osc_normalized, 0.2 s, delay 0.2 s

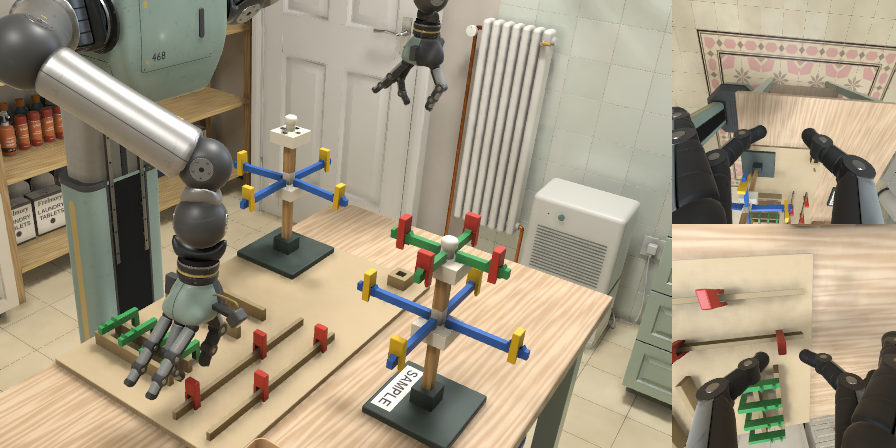R 572 -413 94, 1 -12 -99, 1 -99 12, 34, tips 0 -26 145, 23 102 129, 0 25 147, -23 100 132. L 478 403 296, -1 -1 -100, 100 0 -1, 40, tips 0 30 145, 23 -101 130, 0 -28 147, -23 -100 131. Base. Camera 1214 -1026 795, -49 74 -46, 82 57 6

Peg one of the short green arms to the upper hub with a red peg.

[-0.008, -0.002, -0.096, -0.013, 0.006, -0.014, 0.63, 0.000, 0.025, 0.000, 0.000, 0.000, 0.000, 0.000, -0.025, 0.000, 0.000, 0.000, 0.000, 0.000, 0.000, 0.000, 0.000, 0.000, 0.000, 0.37, 0.000, 0.000, 0.000, 0.000, 0.000, 0.000, 0.000, 0.000, 0.000, 0.000, 0.000, 0.000, 0.000, 0.000, 0.000]
